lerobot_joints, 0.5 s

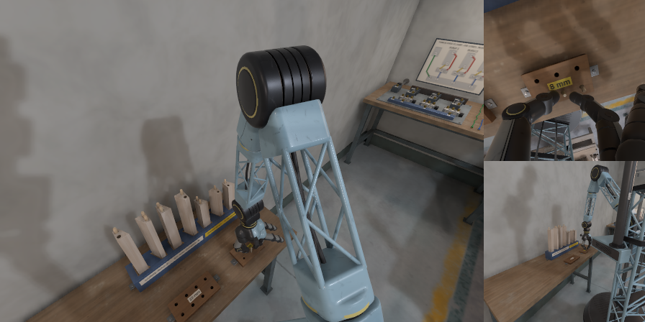R joints -16 35 -2 135 -16 11 105, 495 93 48, 1 -7 -100, 26 -96 7, 17, tips 0 -21 175, 30 125 157, 0 19 178, -30 125 157. Torso joints 466. Base. Camera 25 192 908, 76 -10 -64, -13 -99 0
{"j1.pos": -16.4, "j2.pos": 34.9, "j3.pos": -1.9, "j4.pos": 134.8, "j5.pos": -15.5, "j6.pos": 11.2, "j7.pos": 104.7, "grip.pos": 11, "thumb_x.pos": 0.0, "thumb_y.pos": -20.8, "thumb_z.pos": 175.4, "index_x.pos": 30.3, "index_y.pos": 125.0, "index_z.pos": 156.7, "middle_x.pos": 0.0, "middle_y.pos": 19.3, "middle_z.pos": 178.3, "ring_x.pos": -30.3, "ring_y.pos": 124.5, "ring_z.pos": 156.8, "t1.pos": 466.0, "forward.pos": 0.0, "left.pos": 0.0, "turn_left.pos": 0.0}

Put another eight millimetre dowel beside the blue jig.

{"j1.pos": -16.8, "j2.pos": 35.9, "j3.pos": -2.4, "j4.pos": 134.7, "j5.pos": -15.5, "j6.pos": 10.1, "j7.pos": 104.8, "grip.pos": 11, "thumb_x.pos": 0.0, "thumb_y.pos": -21.0, "thumb_z.pos": 175.4, "index_x.pos": 30.3, "index_y.pos": 125.4, "index_z.pos": 156.9, "middle_x.pos": 0.0, "middle_y.pos": 19.1, "middle_z.pos": 178.4, "ring_x.pos": -30.3, "ring_y.pos": 124.6, "ring_z.pos": 156.7, "t1.pos": 466.0, "forward.pos": 0.1, "left.pos": 0.0, "turn_left.pos": 0.0}
